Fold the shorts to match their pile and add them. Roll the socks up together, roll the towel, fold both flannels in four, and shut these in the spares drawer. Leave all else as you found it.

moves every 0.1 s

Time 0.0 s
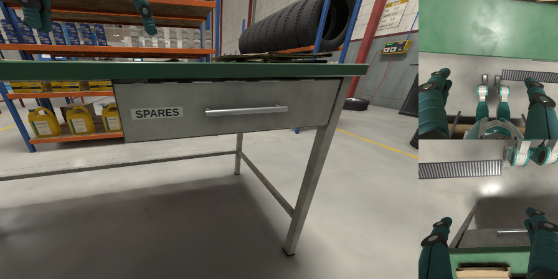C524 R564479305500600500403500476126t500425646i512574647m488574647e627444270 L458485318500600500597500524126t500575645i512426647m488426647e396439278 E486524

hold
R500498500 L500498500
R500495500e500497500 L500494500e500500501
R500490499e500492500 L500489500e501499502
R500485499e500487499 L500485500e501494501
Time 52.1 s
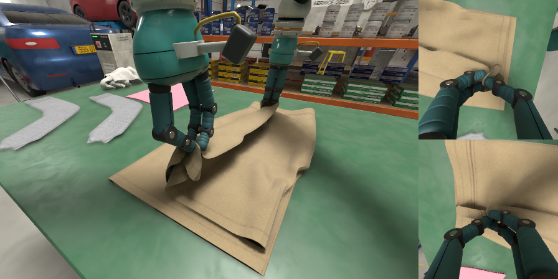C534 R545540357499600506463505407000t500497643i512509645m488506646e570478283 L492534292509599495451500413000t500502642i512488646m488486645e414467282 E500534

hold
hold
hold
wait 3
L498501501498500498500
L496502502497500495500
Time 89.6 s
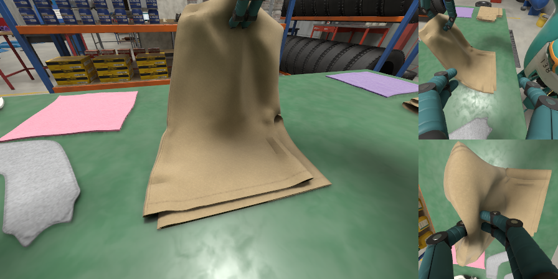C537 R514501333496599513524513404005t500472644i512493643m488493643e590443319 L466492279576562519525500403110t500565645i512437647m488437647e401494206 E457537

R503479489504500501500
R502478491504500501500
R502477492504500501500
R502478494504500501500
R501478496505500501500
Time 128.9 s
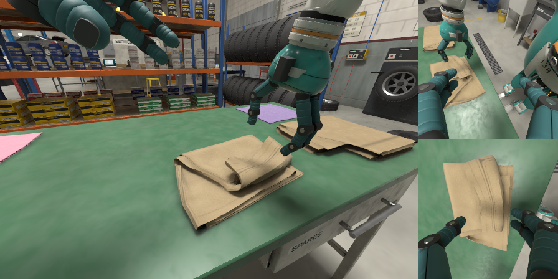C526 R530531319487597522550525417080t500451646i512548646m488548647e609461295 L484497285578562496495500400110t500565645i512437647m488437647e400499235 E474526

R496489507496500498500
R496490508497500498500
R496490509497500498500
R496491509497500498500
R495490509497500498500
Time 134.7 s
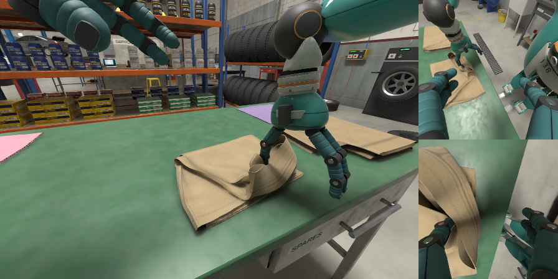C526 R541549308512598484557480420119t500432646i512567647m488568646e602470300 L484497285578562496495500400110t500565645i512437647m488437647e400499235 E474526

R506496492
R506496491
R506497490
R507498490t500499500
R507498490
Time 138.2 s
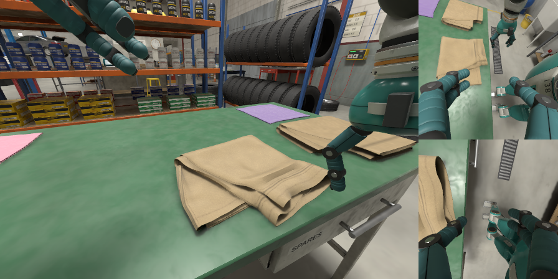C526 R555540285510598486555482419073t500452646i512543647m488542646e619458286 L480497287572569510534478409070t500546646i512459647m488459647e395494231 E474526

R497494502500501501500t500503500i500499500m500499500 L495500502493488502500t500499500i500499500m500501500
R496494502m500501500 L494501502493488502500t500491499i500507499m500507499
R496494502501501500500t500501500 L495500502493488502500t500498500i500499500m500499500
R495494503501501500500t500501500 L495501502493488502500
R495494503 L494501503492487502500t500502500
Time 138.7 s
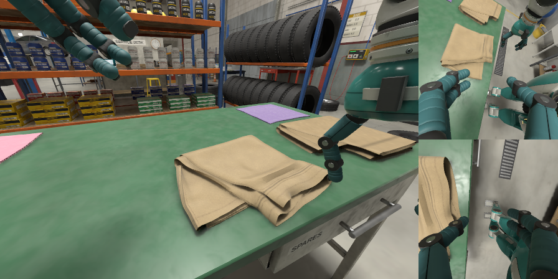C526 R553537286509599486554484418068t500456646i512542647m488541646e618457286 L477498289566573517555468423066t500542646i512459647m488459647e393491230 E474526

R495494503500501501500 L494501503492487503500i500498500
R494494503501501501500 L495500503492487503500
R494494504 L495501502492487502500
R494494504500501500500 L494501502492487502500
R493494504 L493501503492487503500
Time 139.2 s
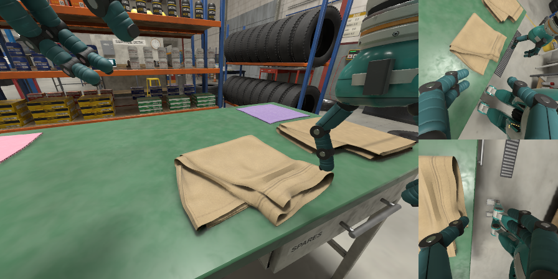C526 R550533288508599487553485416068t500457646i512542647m488542646e616457288 L473499290558579521574461445067t500543645i512458647m488458647e392486230 E474526

R492494504501501501500 L493501503492486503500
R492494504 L494501503492486503500
R492494504501501500500 L494502503492486503500
R492494505501501500500 L493502504492486502500
R492494505501501501500 L493501504492486502500
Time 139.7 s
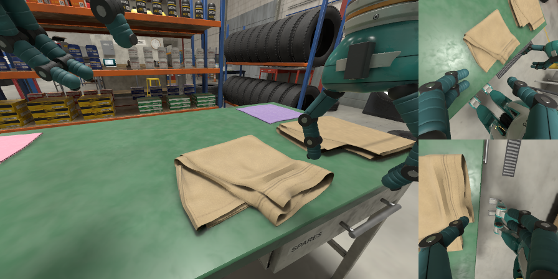C526 R545530290507599489551487415068t500457646i512542647m488542646e614457290 L469500292548585522587458474068t500543645i512458647m488458647e392481232 E474526

R491495505 L493502503491486503500
R491495505500501501500 L493502503491485503500
R491495505 L493502503491485503500
R490495505501501500500 L492501504492486503500
R490495505 L492502504492486503500
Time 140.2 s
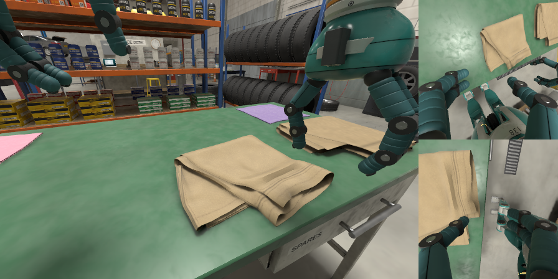C526 R540527293506599490550488414068t500457646i512542647m488542646e610458294 L465501294537591519592462506068t500543645i512458647m488458647e393476234 E474526

R490495506501501501500 L493502504491485502500
R490496506501501501500e493497505 L493502504491485502500
R490496505 L493502504492486503500
R490496505501501500500 L492502503492486503500
R490496506501502501500 L492502503493485502500
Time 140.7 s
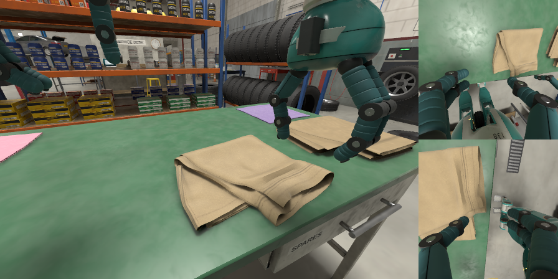C526 R534525296505599491548490413068t500457646i512542647m488542646e605457297 L460502296528595513587469538068t500543645i512458647m488458647e395472237 E474526

R489496507 L492502503494484502500
R488496506501501500500 L492503504496483502500
R487497507 L492503504497484501500
R486497508501501501500 L491503503497484501500
R485496508501501501500 L491504503497484502500
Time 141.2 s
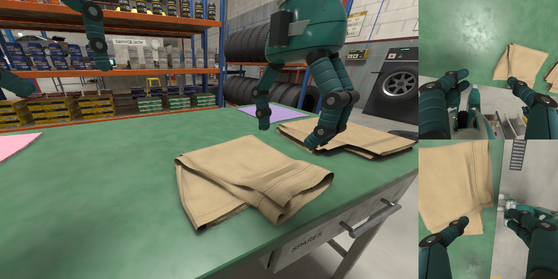C526 R527523301503600492547492412068t500457646i512542647m488542646e600458301 L455504298521597514572475565068t500543645i512458647m488458647e396470237 E474526

R485496508 L492504504497484502500
R484497508501500500500 L492504504497483501500
R483497509502501500500 L492505503497484501500
R482497509 L491505503497485501500
R482498509501501501500 L491505503497485501500
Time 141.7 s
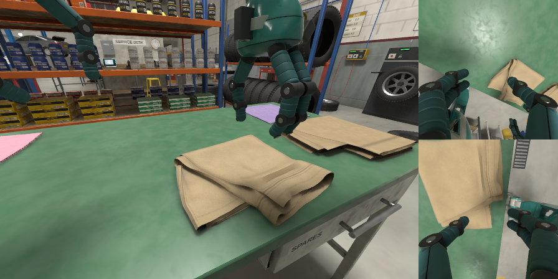C526 R518521306503600494546493411068t500457646i512542647m488542646e591459305 L451506300514598513548481585068t500543645i512458647m488458647e396470237 E474526

R482498510501501501500 L491505504497484501500
R482497510 L492505504497485501500
R489498506501500500500 L496503502498492501500
L499501500
L500500499500500500500
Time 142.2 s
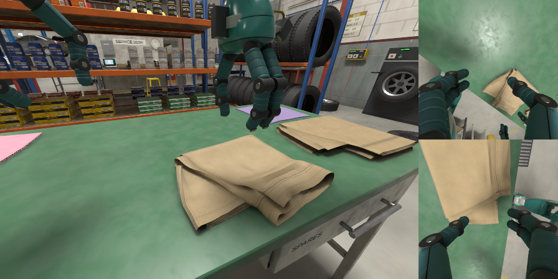C526 R512520309502600495545495411068t500457646i512542647m488542646e584460308 L448508301511599512534485593068t500543645i512458647m488458647e396469238 E474526

hold
R498500501 L499500500500499500500
R491499504 L496502502499494501500
R484498508501501501500 L493505503497488501500
R481498511 L492506504497486501500
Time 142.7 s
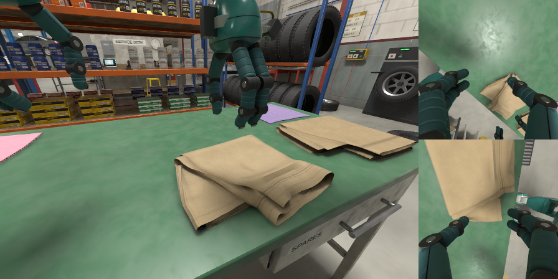C526 R507519311502600496544496410068t500457646i512542647m488542646e581461309 L446509302509599510522488597068t500543645i512458647m488458647e396469238 E474526

R480498511501501500500e481498504 L492505504497486501500
R480498510501501500500e480497504 L491505503497486501500
R480498510 L491505503498486501500
R480499510501501501500 L492506503498486501500
R480498510 L492505503497487501500
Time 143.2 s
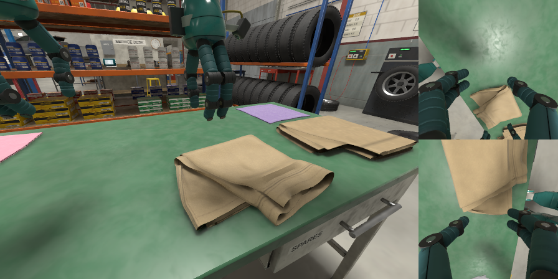C526 R496518317501600497543497410068t500457646i512542647m488542646e570460311 L441512303505600507496493600068t500543645i512458647m488458647e397470239 E474526

R481498510 L492505503497487501500
R482498510502500500500 L492505503498488501500
R482499509 L493505503498488501500
R482499509501501501500 L493505503498489501500
R483499509 L493505503498489501500
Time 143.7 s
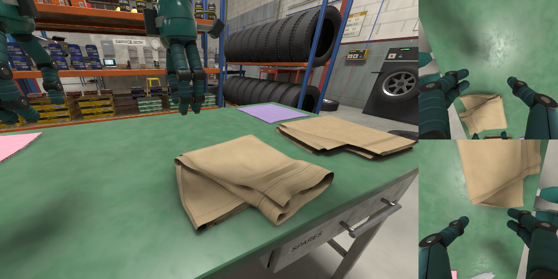C526 R486517323500600499542499409068t500457646i512542647m488542646e560461312 L436515305502600503473497596068t500543645i512458647m488458647e398470240 E474526

R483499509 L493505502498489501500
R484499508501501500500 L493505502498490501500
R485499508 L494504502498491501500
R491500505 L497502502
L499501501499498500500
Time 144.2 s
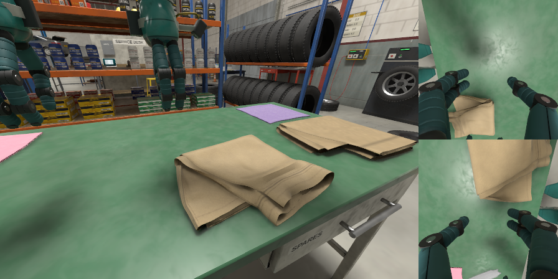C526 R479517327500600499541499409068t500457646i512542647m488542646e551462311 L434517306500600500459500591068t500543645i512458647m488458647e399471241 E474526

L500500500
hold
hold
B500498500
B500493500
B501488499
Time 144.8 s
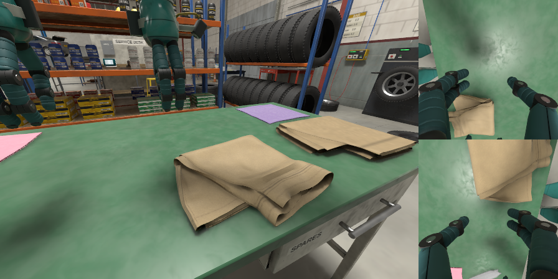C526 R479517327500600500541500409068t500457646i512542647m488542646e552462312 L434517306501600500458501591068t500543645i512458647m488458647e400471241 E474526

B502484499
R501500501 B502479499
B503475499
B503472499
B503470499
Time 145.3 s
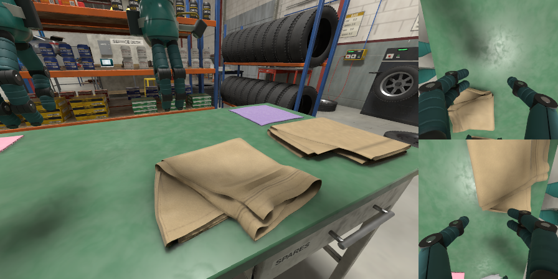C526 R479517327500600500541500409068t500457646i512542647m488542646e551462311 L434517306501600500458501591068t500543645i512458647m488458647e399471241 E474526

B503467499
B504465498
B504464498
B504464498
B503464499
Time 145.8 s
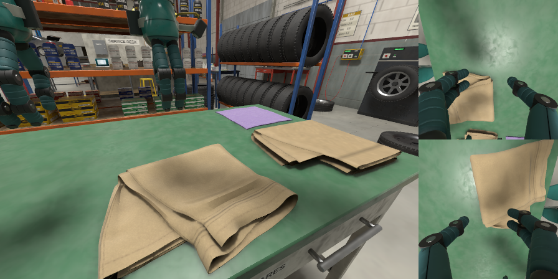C526 R479517327500600499541499409068t500457646i512542647m488542646e551462311 L434517306500600500458501591068t500543645i512458647m488458647e399471241 E474526

B503464499
B503466499
B504468498
B503471498
B503474499
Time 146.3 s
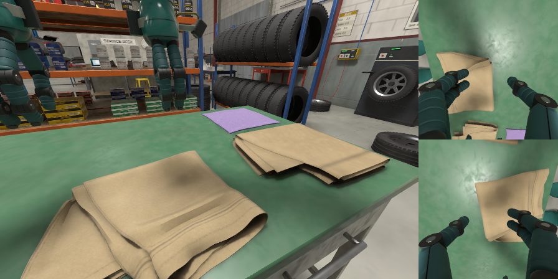C526 R479517327500600499541499409068t500457646i512542647m488542646e551462311 L434517306500600500458501591068t500543645i512458647m488458647e399471241 E474526

B502477499
B502481499
B501486500
B501490500
B501495500
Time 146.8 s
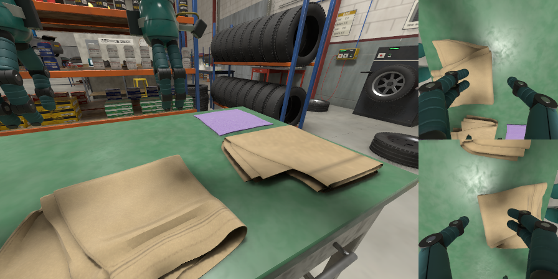C526 R479517327500600499541499409068t500457646i512542647m488542646e551462311 L434517306500600500458501591068t500543645i512458647m488458647e399471241 E474526

hold
hold
hold
hold
hold
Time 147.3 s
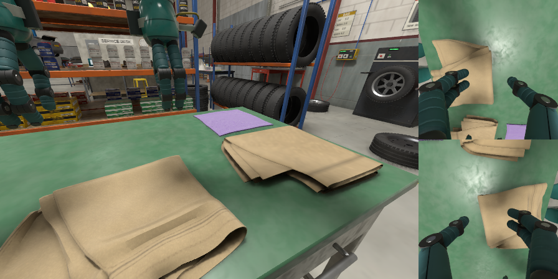C526 R479517327500600500541500409068t500457646i512542647m488542646e551462311 L434517306500600500458501591068t500543645i512458647m488458647e399471241 E474526

hold
hold
E502501
E519511
E547526
E575542
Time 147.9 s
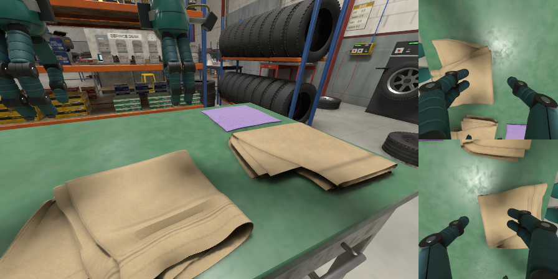C528 R487516328500600500534500406068t500457646i512542647m488542646e558461307 L440516311500600500465501594068t500543645i512458647m488458647e401469248 E479528

E588549
E580544
E553529
hold
hold
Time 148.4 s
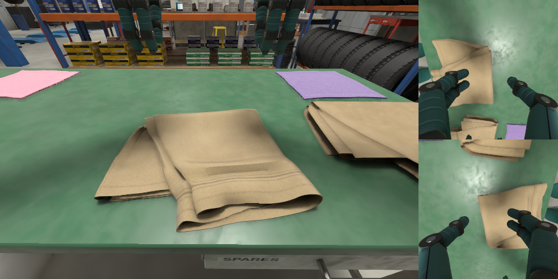C540 R526510326500600499498499400068t500457646i512542647m488542646e584455282 L476510327500600499501501600068t500543645i512458647m488458647e417464283 E499540

hold
hold
hold
hold
R499505501 L500505499
R497510502499499500500 L500510499499499500500
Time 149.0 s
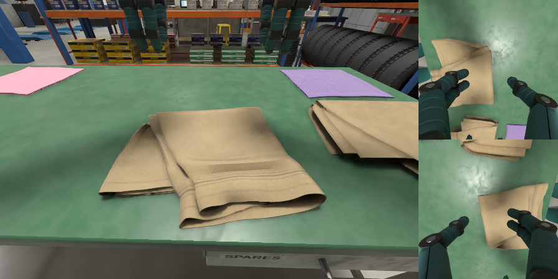C540 R526512326500600499497499400068t500457646i512542647m488542646e585455281 L477512327500600499502501600068t500543645i512458647m488458647e417464284 E500540

R496514503 L500514499
R496514504499498500500 L500515499499499500500
R496515503499498500500 L500515499499498500500
R496516502499499500500 L501516499499498500500
R496517503499498500500 L501517498499498500500
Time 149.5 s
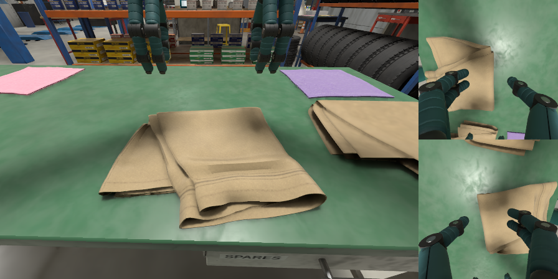C540 R524520328500600497500497400068t500457646i512542647m488542646e581460282 L477520327500600497499503600068t500543645i512458647m488458647e417469284 E500540

R496518503499498500500 L500518498499498500500
R496518503499498500500 L499518499499499500500
R497518502499498500500 L500518499498499500500
R497519502499498500500 L500519499498498500500
R498519502499498500500 L500519499499498500500
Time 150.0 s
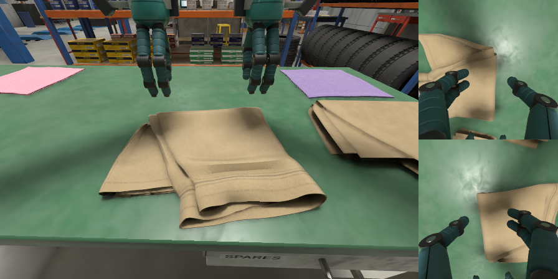C540 R522530330500600494505494400068t500457646i512542647m488542646e577466284 L477530326500600494496506600068t500543645i512458647m488458647e418474283 E500540

R498519501499499500500 L500519499499498500500
R499519501499499500500 L500519500499498500500
R499518501499498500500 L500519500499499500500
R499518501499498500500e494506501 L500518500499499500500
R499517501 L500517500
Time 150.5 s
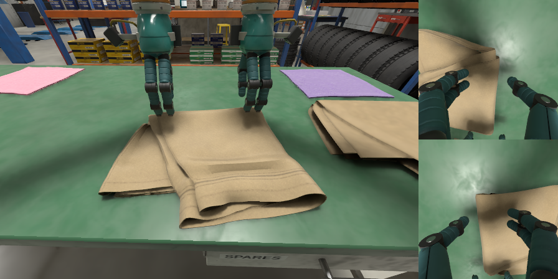C540 R522541330501600492507492401068t500457646i512542647m488542646e574471284 L477541326500600492493508599068t500543645i512458647m488458647e419479283 E500540

R500516500 L500516500
R500516499 L500516500
R500515500 L500515500
R500514500 L500514500
R500512500 L500512499
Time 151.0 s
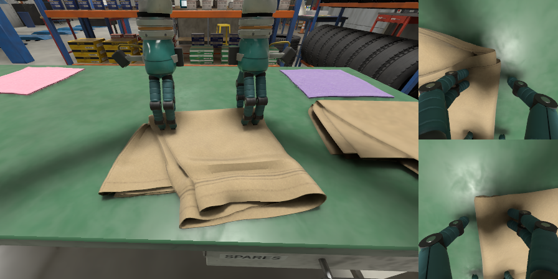C540 R522549330501600492507492401068t500457646i512542647m488542646e573476284 L477549326500600492493508599067t500543645i512458647m488458647e420483282 E500540

R500507500 L500507499
hold
hold
R500502499499500500500t500504500i500496500m500496501 L500502499499500500500t500496500i500504500m500504500
R500502498t500505500i500495500m500495501 L500501498t500495500i500505500m500505500
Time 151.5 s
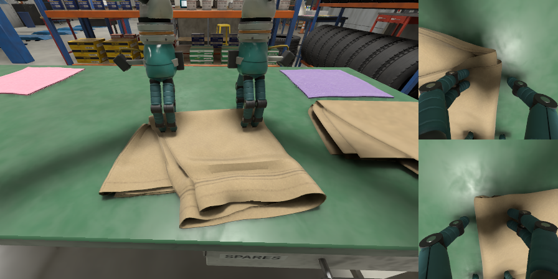C540 R522550330501600491507491401066t500458646i512541647m488540646e572477284 L477550325500600491493509599064t500541645i512460646m488460647e420484282 E500540

R500502497t500505500i500495500m500495500 L500501497t500495500i500505500m500505500
R501502497499500500500t500505500i500495500m500495500 L500501498499500500500t500495500i500505500m500505500
R501502497t500505500i500495500m500495500 L500501498t500495500i500505500m500505500
R500502497t500505500i500495500m500495500 L500501498t500495500i500505500m500505500
R500502497499500500500t500505500i500495500m500495500 L500501498499500500500t500495500i500505500m500505500
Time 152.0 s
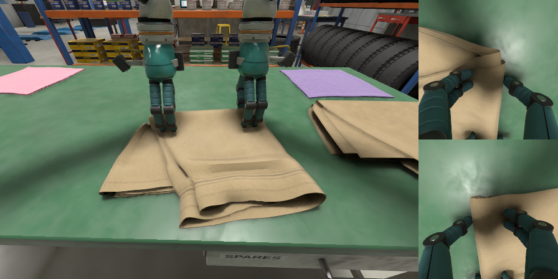C540 R522550328501599490508490401053t500465646i512535646m488534646e573477283 L477550324501599489493511599051t500534646i512466646m488466646e420484282 E500540

R500502497t500505500i500495500m500495500 L500501498t500495500i500505500m500505500
R500502497499500499500t500505500i500495500m500495500 L500501498499500500500t500495500i500505500m500505500
R500502497498500499500t500505500i500495500 L500501498t500495500i500505500m500505500
R500502497498500500500t500505500i500495500m500496500 L500501498499500500500t500495500i500505500
R500502497498500500500t500505500i500495500m500496500 L500501497498500500500t500495500i500505500m500505500
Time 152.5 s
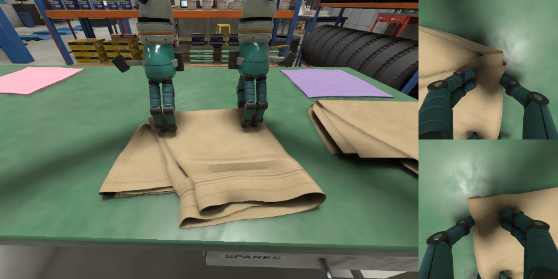C540 R522550327501599487508487401042t500470646i512529646m488529646e573477283 L477550323501599487493513599039t500528646i512472646m488471646e420485282 E500540

R501502497498500500500t500505500i500495500m500496500 L500501497498500499500t500495500i500505500
R500502497497500500500t500506500i500495500m500496500 L500502498498500499500t500495500i500505500m500504500
R500502497497500499500t500506500i500495500m500496500 L500502498497500500500t500495500i500505500m500504500
R500503497497500499500t500506500i500495500m500496501 L500502497496500500500t500495500i500505500m500504500
R501503497496500500500t500506500i500495500m500496501 L500502497496500500500t500495500i500505500m500504500
